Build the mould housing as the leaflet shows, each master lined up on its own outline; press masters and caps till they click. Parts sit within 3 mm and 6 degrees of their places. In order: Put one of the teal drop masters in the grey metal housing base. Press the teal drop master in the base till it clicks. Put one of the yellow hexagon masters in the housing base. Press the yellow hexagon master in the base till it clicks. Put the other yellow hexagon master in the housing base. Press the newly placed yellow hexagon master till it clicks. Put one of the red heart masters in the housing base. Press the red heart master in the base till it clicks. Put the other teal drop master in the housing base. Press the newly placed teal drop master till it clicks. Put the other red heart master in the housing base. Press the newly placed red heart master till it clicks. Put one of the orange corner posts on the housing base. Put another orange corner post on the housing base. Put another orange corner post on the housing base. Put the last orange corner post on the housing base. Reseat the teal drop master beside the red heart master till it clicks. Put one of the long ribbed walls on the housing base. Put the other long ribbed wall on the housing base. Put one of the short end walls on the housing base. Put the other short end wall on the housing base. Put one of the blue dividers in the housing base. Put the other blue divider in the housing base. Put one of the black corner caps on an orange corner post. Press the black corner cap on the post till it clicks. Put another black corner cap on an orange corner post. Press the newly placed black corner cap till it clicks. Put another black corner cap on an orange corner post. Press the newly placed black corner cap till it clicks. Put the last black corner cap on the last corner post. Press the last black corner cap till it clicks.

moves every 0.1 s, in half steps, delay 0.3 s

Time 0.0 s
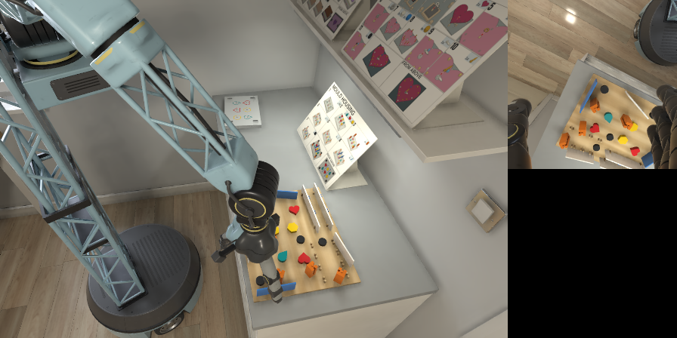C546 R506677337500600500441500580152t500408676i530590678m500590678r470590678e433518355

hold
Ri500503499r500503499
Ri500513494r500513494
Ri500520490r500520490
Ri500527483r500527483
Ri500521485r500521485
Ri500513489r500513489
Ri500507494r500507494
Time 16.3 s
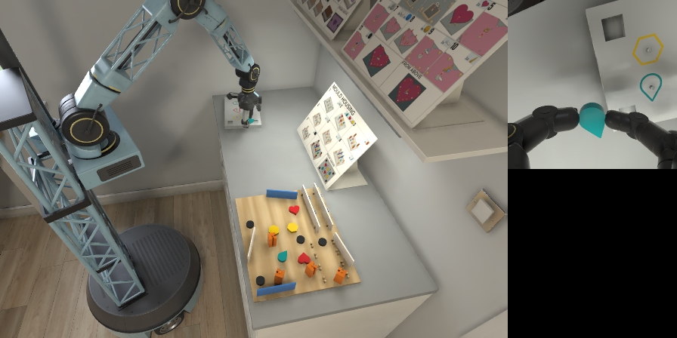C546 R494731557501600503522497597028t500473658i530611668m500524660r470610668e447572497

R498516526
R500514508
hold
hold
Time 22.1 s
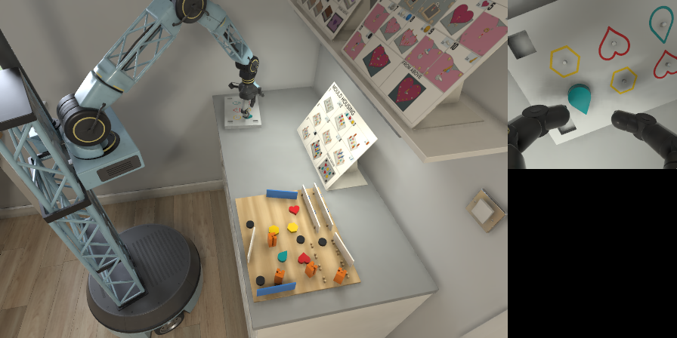C546 R496731578504599511529489595049t500461662i530625656m500533660r470625657e446579507

R520490365496482501500
R518492367496482501500
R520496365498482502500
R523498364498482502500
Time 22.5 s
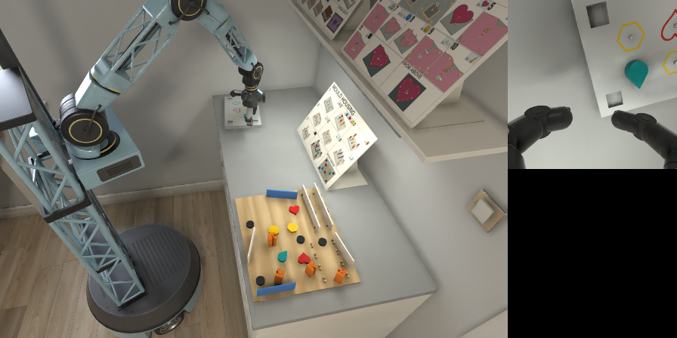C546 R499727557503599511520489597045t500465659i530625656m500533660r470625657e449571491

R521500363495482503500
R520500365496484501500
R520500365496484501500
R520500365496482501500
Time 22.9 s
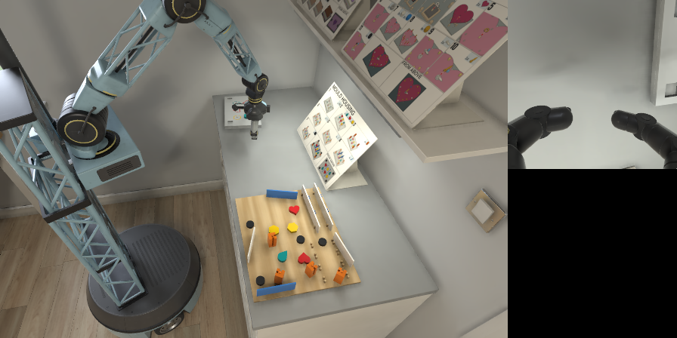C546 R504726526501600509505491599044t500465658i530625656m500533660r470625657e452566472

R520500365496482501500
R520502367496482501500
R518500365496482499500e500500408
R520500365496482499500e497502407
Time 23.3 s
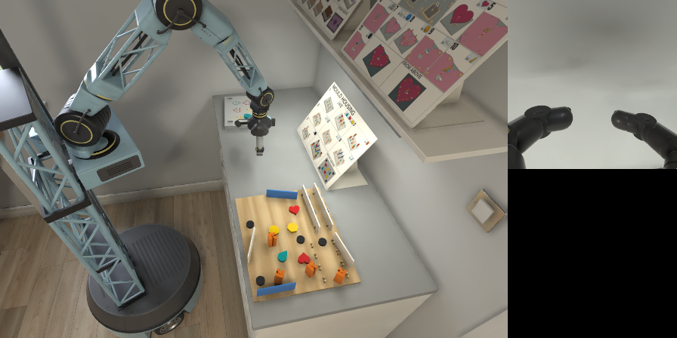C546 R508726502500600507494493600044t500465658i530625656m500533660r470625657e454563455

R519500363498482500500e493504412
R518502365498484502500e492506420
R520500367496484499500e490506420
R520500367496482499500e489510422
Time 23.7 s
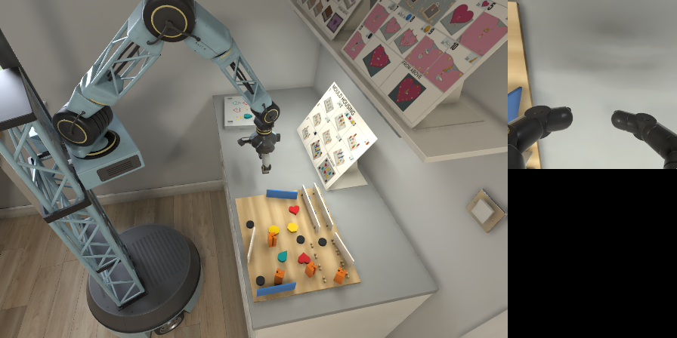C546 R513726471500600505479495598044t500465658i530625656m500533660r470625657e454563436

R520500365496482499500e487510423
R518500365496482499500
R520500365496482499500
R518500369496484499500
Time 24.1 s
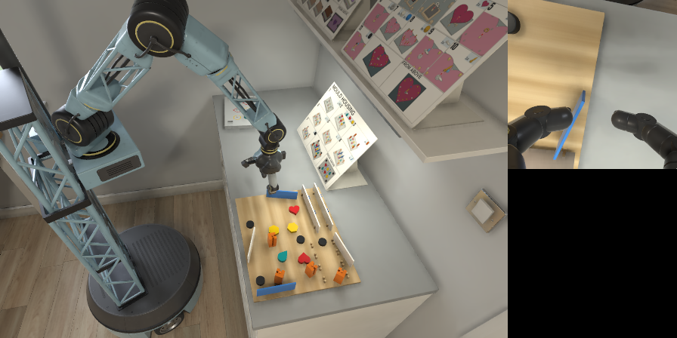C546 R516726448499600503468497595044t500465658i530625656m500533660r470625657e452565419

R517500379496484499500
R515500397498486500500
R511502425498490500500
R507504450498494498500
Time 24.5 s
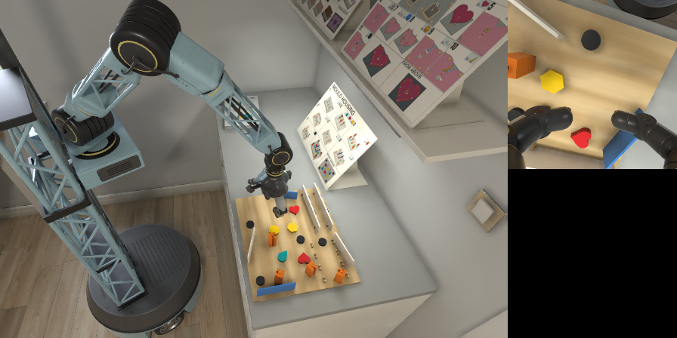C546 R521726420499600501456498590044t500465658i530625656m500533660r470625657e448568403

R503502478
R499500494498500500500
R500500500
hold
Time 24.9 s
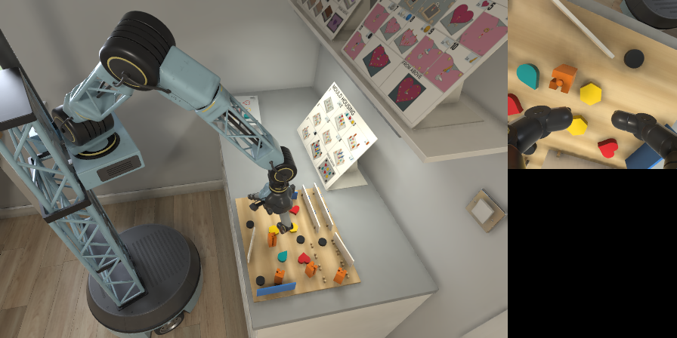C546 R523726403500600501449499586044t500465658i530625656m500533660r470625657e446571394

hold
R498512500
R498526502
R500548502
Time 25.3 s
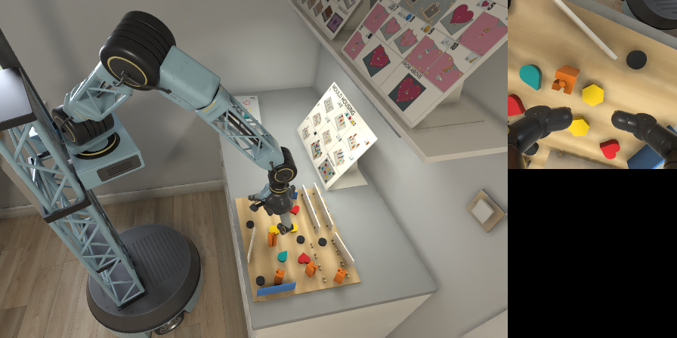C546 R524726403500600500449500586044t500465658i530625656m500533660r470625657e446571394

R502562502
R500564502500498500500
R500554500
R500536500
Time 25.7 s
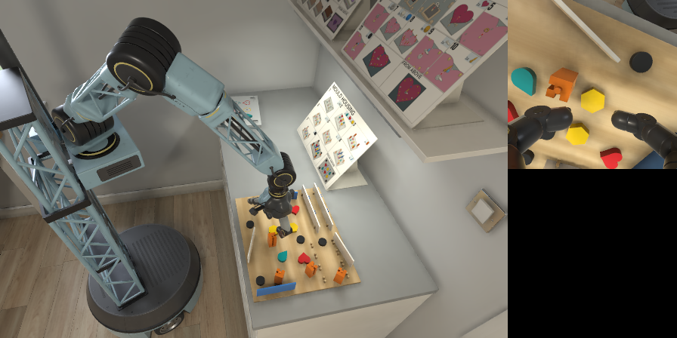C546 R523731403500600500449500586044t500465658i530625656m500533660r470625657e449574394

R500522500
R500510500
hold
Rt500498501i500499501
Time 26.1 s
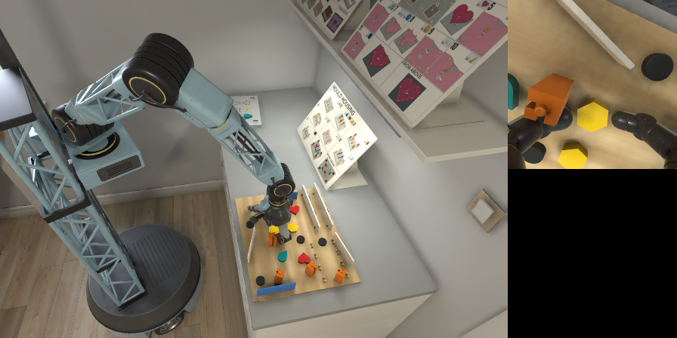C546 R523743403499600500449500586044t500465658i530625656m500533660r470625657e454581393

Rt500499501i500496503m500498500r500498502
Ri500495504r500497503
Rt500501500i500494505m500496499r500496503
Rt500503499i500492506m500494498r500493506
Rt500505498i500492506m500492498r500492506
Rt500505499i500492506r500492506
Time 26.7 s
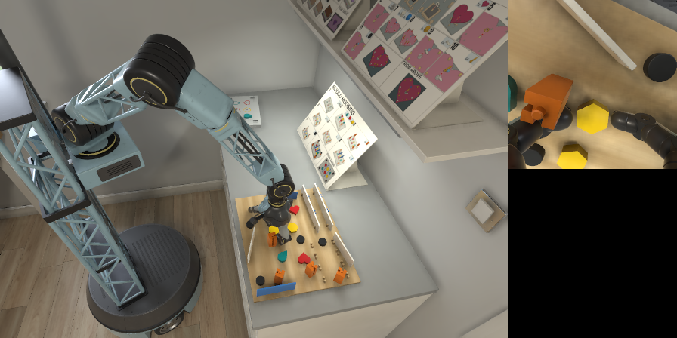C546 R523744403500600500449500586043t500465658i530621660m500531660r470623659e455581393

Rt500505499i500492506m500495499r500492506
Ri500492505r500492506
R500504500t500504499i500492505m500495499
R500502500i500492505r500492506
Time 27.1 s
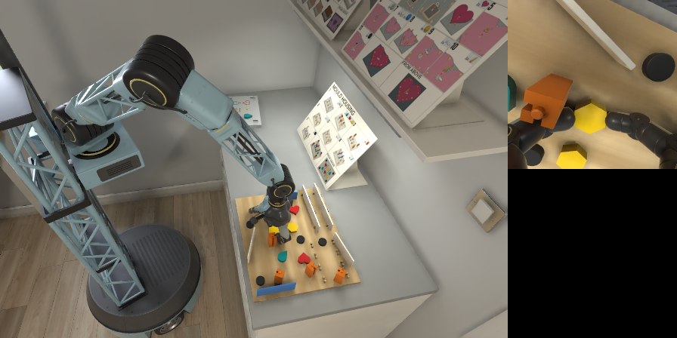C546 R523743403499600501449499586033t500468657i530617663m500525658r470617663e455582392

R500496498i500492505m500496499
R500486498i500492505m500497500
R498464500i500493505r500497502
R496444507t500502500i500495503
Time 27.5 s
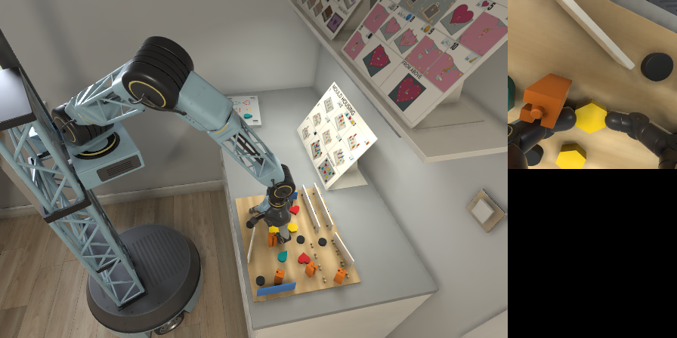C546 R523743403499600502449498586032t500469657i530613665m500525659r470615665e455582392

R494432525i500497502m500497499r500502498
R489434547i500499500r500501499
R482444578i500502499r500499500
R475452603500498500500i500503499r500498501
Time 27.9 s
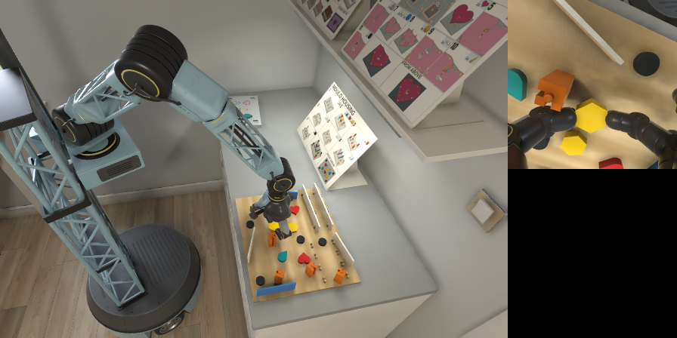C546 R523737404500600500449499586032t500470657i530606670m500525660r470610669e452577393

R470470622502498500500i500503498r500498501
R469486628i500502499
R468498632502498502500i500502499
R467498634r500501499e510486566
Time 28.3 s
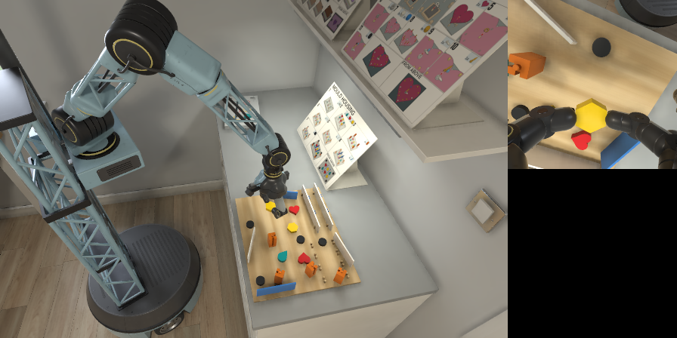C546 R520725418500600500448500586032t500469658i530607670m500525660r470609669e447567402

R468498634
R466500632502498500500
R468500632
R468500634502498500500
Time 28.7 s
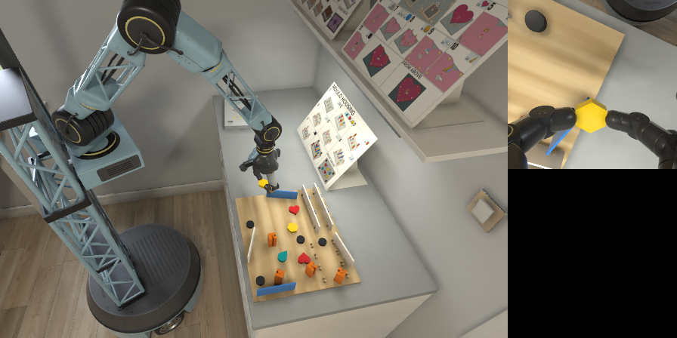C546 R512723447500600500447500585032t500469658i530609669m500525660r470609669e448562417

R468500632502498502500
R466500632503498503500
R468500632
R468500632502498500500t500501500i500501499r500501500
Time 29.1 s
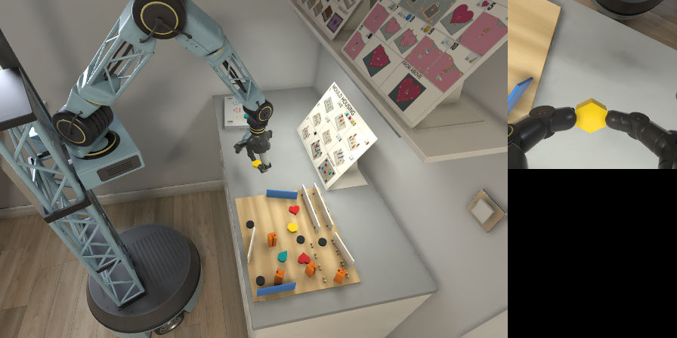C546 R506723471500600501447499585032t500469658i530609669m500525660r470609668e450560432

R467500634502496500500
R466500634
R466498632
R466500632502498500500
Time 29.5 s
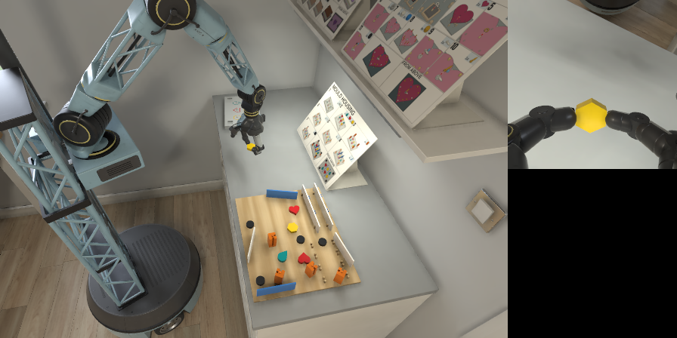C546 R499723497499600502446498584032t500469658i530609669m500525660r470610668e451561448

R468502632
R468506632502498500500
R467510634502498500500
R468514632502498500500
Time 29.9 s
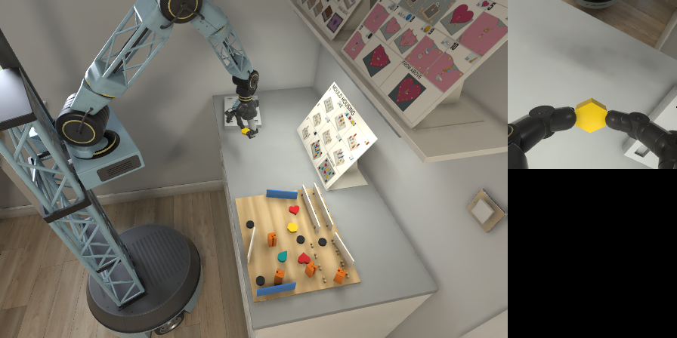C546 R492723524498600502445497583033t500469658i530610668m500525660r470611668e451563465

R469522628
R470528622502498498500
R472534604
R479536581502498500500
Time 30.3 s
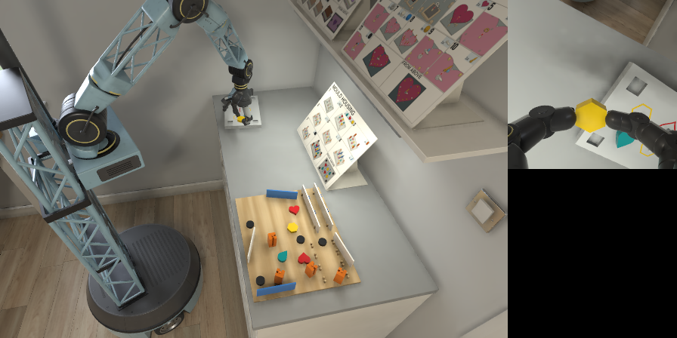C546 R485726554498600503443496582033t500469658i530610668m500525660r470611668e452569482

R489536549
R495532521
R497520505
R500506500502500498500
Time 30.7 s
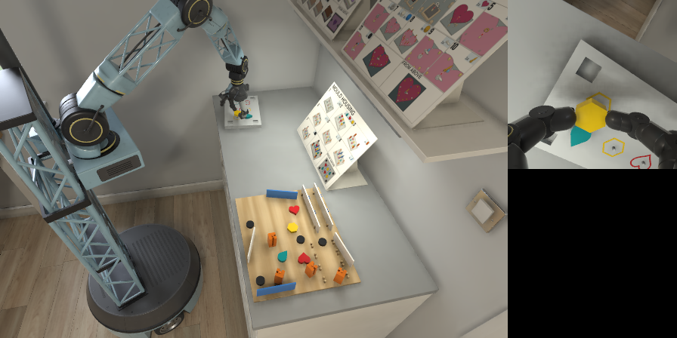C546 R479733574497600503443496582033t500469658i530610668m500525660r470611668e452578497

hold
hold
hold
R500502500502498502500t500502500
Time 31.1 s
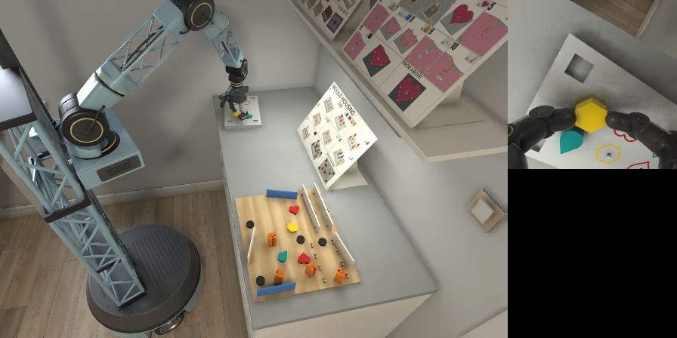C546 R479736576497600504443495582033t500469658i530610668m500525660r470611668e453581501

R500506500503498503500i500501499r500501499
R500506500t500502499i500502499r500502498
R498504502i500503498r500503498
R498504502i500503498r500503498
R500506500
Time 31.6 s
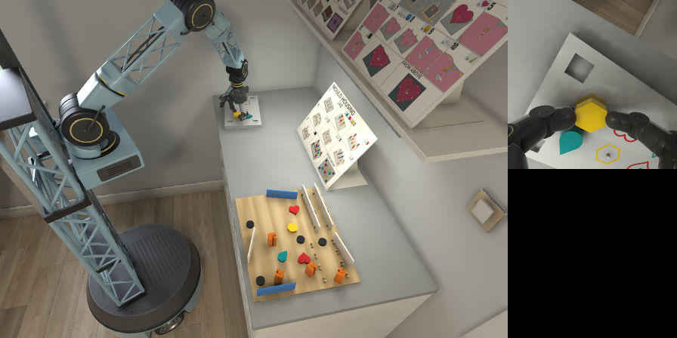C546 R479737576496600505442494581033t500469659i530610668m500525660r470611668e454582499

R502506500i500502499r500501499
R500504500m500498499r500502499
Ri500501499
Rr500501499
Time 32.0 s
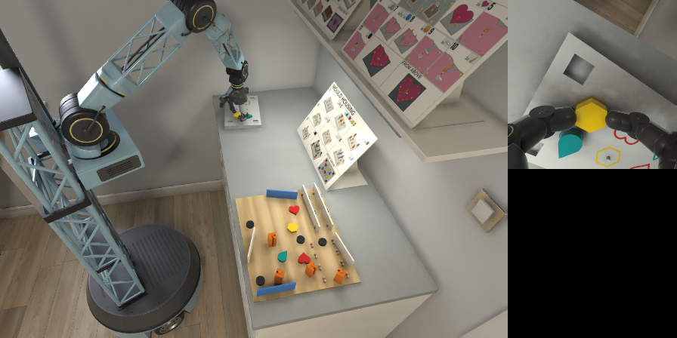C546 R479738576496600505442493581032t500469658i530614666m500525660r470614666e454582500

R500500500i500501499r500502498
Rr500502499
Rr500500499
Rt500501500m500499500r500499501
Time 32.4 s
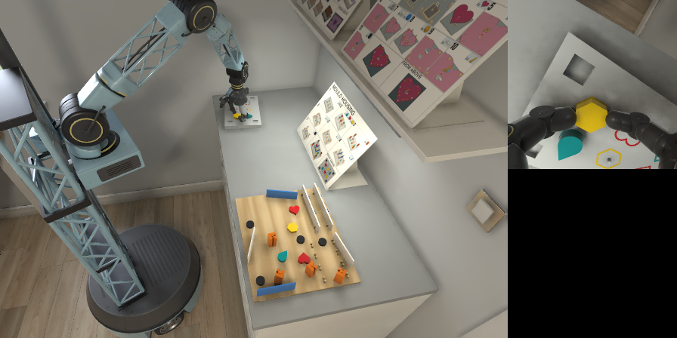C546 R479739576496600505442493581033t500470658i530615665m500526660r470616665e454583500

Rt500500501i500499500m500499500
Rt500499500m500501500
hold
Rt500498500m500501500
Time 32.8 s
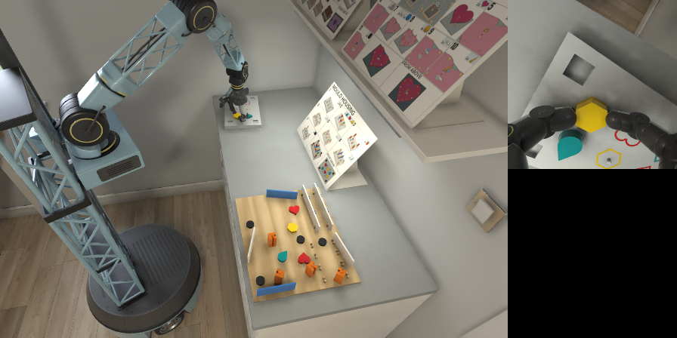C546 R479739576496600505442493581033t500470658i530616664m500526660r470616664e454583500

Rt500498500m500502500
Rt500497500m500503500
Rt500498500i500504498m500504500r500503498
Ri500507496r500505495
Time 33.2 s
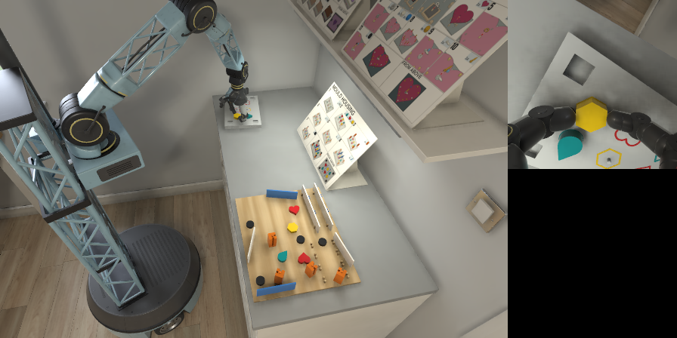C546 R479739576496600505442493581035t500468658i530615664m500527660r470617664e454583500

Ri500506495r500506495
R500496500i500504496r500505495
R500490500i500503497
R500482502t500501500i500503498r500502498
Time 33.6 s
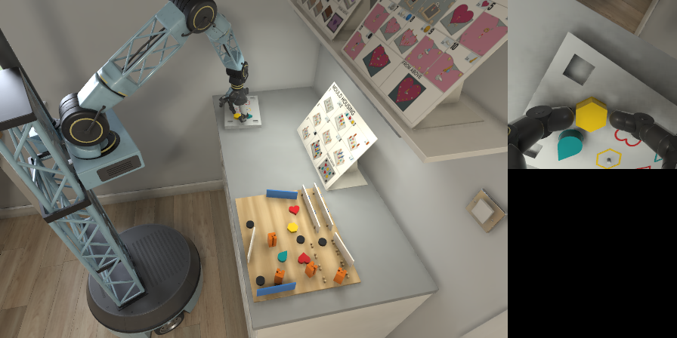C546 R479739576496600505442493581040t500466658i530618662m500530660r470618663e454583500

R497476505502500502500
R491480512503500503500
R483490519505500503500
R481498522505500503500
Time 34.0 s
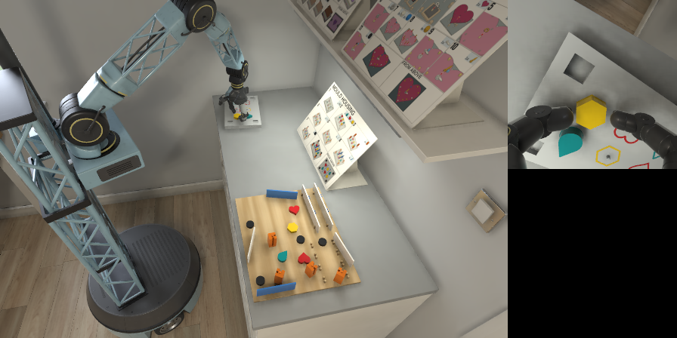C546 R479738576496600506442493581042t500466658i530623658m500531660r470623658e454582499

R483502523503500503500
R488504518503500503500
R494510509
R500514502
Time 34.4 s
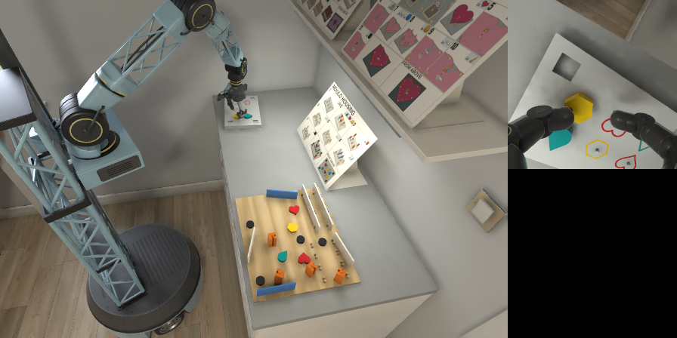C546 R476734579495600508442490581041t500467658i530625657m500531660r470625657e454581498

R500518500
R500522500
R500528502t500498502
R498530502
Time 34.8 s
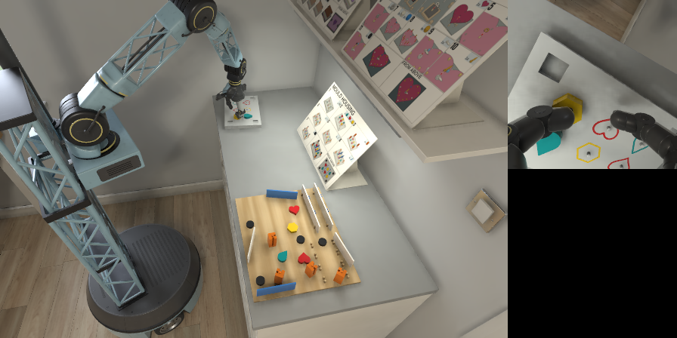C546 R474736582493599510442488581040t500467657i530625657m500531660r470625657e455582499

hold
Rt500496506
R497524503t500495507
Rt500495508
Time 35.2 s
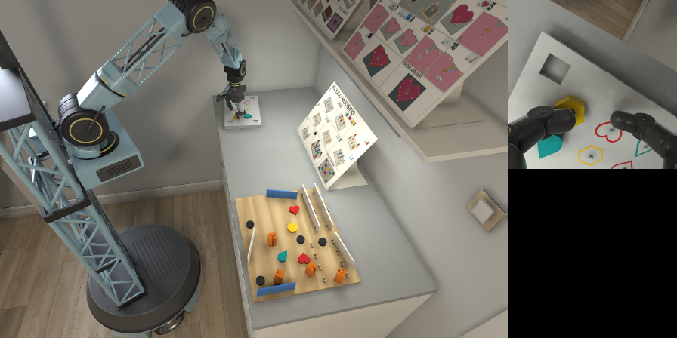C546 R475737581494599509442490581039t500469654i530625657m500531660r470625657e454583501

R497520503t500492509m500502500
R497498503t500492509
R500476498t500491509
R509468479503498505500
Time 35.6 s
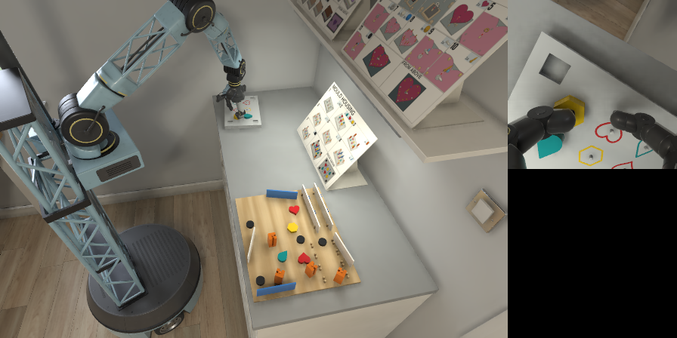C546 R475737581495600508442490581039t500469654i530625657m500531660r470625657e454583502

R519466453503496503500t500496502
R528470422502492500500t500502497
R538476398500490500500t500504495e519470416
R543480381498488500500e521474408
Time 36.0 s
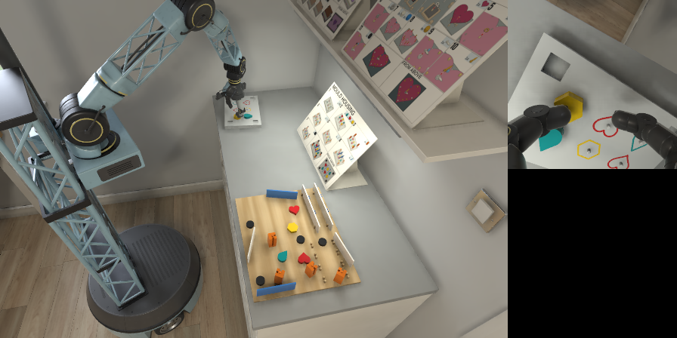C546 R475733581494599509442489581048t500461663i530625657m500533660r470625657e453580498

R547486373496488499500t500502497
R548490371496486499500
R548494371498486500500
R550496370498488500500
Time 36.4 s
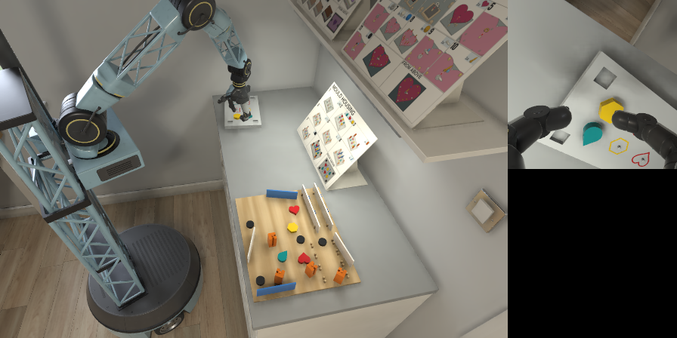C546 R481728565494599509438489577046t500463660i530625657m500533660r470625657e456574483

R549500367496488499500
R548500369496488499500
R548500369496486499500
R548500369497488497500
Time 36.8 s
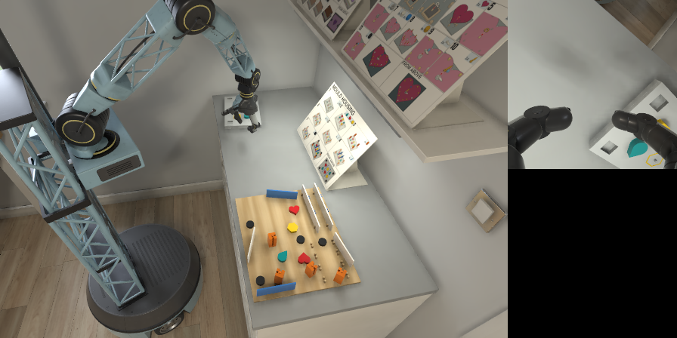C546 R492726536494600507430491570045t500464658i530625657m500533660r470625657e459570464

R548500371497488497500
R548500371498488498500
R548500369498486500500
R549500367496486499500
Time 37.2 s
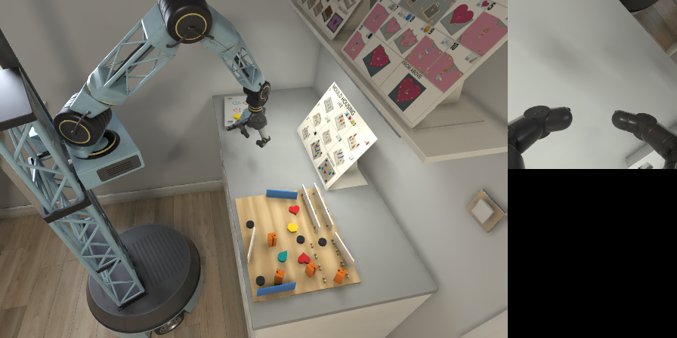C546 R501726512494600505424492564045t500464658i530625657m500533660r470625657e459569447

R548500371497488497500
R548500371497488497500
R548500369498488498500e490516418
R548500369498488498500e490520416
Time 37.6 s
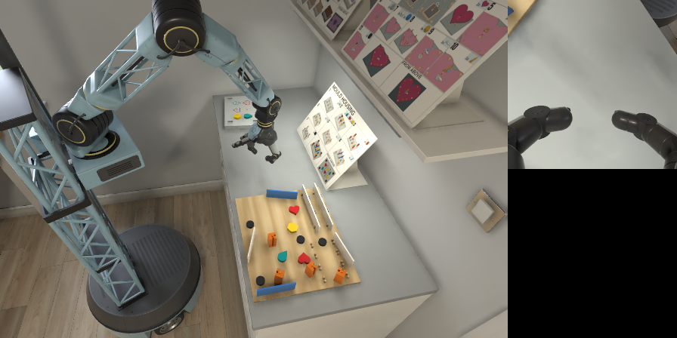C546 R511726486495600504418494557045t500464658i530625657m500533660r470625657e459570429

R546500369498488498500
R548500371497486497500
R546502371497488497500
R548500371499488496500
